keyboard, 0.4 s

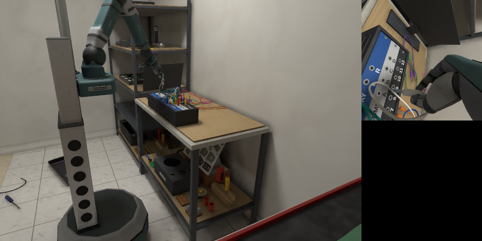R -125 314 1666, 48 88 -5, 8 1 100, 1, tips 15 35 124, 16 58 125, 6 45 63. Base. Camera 1339, 0 35 94, 100 0 0

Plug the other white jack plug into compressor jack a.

> d12 f45 w2 k1 q3 l3 x1
